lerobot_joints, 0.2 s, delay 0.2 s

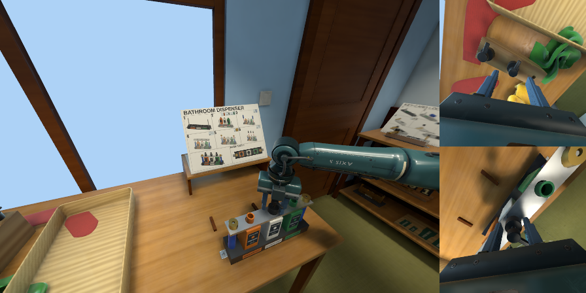R joints 97 51 -99 111 -87 86 84, 430 -215 154, 0 -1 -100, -42 -91 1, 44. L joints 104 69 -105 43 -84 92 90, 435 663 195, 1 -2 -100, -89 -45 0, 58. Torso joints 387. Base. Camera 120 -10 544, 88 -9 -46, -11 -99 0
{"right_j1.pos": 97.5, "right_j2.pos": 51.2, "right_j3.pos": -99.2, "right_j4.pos": 110.6, "right_j5.pos": -87.4, "right_j6.pos": 85.8, "right_j7.pos": 83.6, "right_grip.pos": 40, "left_j1.pos": 104.3, "left_j2.pos": 69.3, "left_j3.pos": -105.0, "left_j4.pos": 42.8, "left_j5.pos": -84.3, "left_j6.pos": 92.3, "left_j7.pos": 89.5, "left_grip.pos": 53, "t1.pos": 386.8, "forward.pos": 0.0, "left.pos": 0.0, "turn_left.pos": 0.0}

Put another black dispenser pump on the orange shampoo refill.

{"right_j1.pos": 97.5, "right_j2.pos": 51.2, "right_j3.pos": -99.2, "right_j4.pos": 110.6, "right_j5.pos": -87.4, "right_j6.pos": 85.8, "right_j7.pos": 83.6, "right_grip.pos": 40, "left_j1.pos": 97.6, "left_j2.pos": 70.4, "left_j3.pos": -105.0, "left_j4.pos": 45.0, "left_j5.pos": -81.9, "left_j6.pos": 85.7, "left_j7.pos": 92.0, "left_grip.pos": 53, "t1.pos": 386.8, "forward.pos": 0.0, "left.pos": 0.0, "turn_left.pos": 0.0}
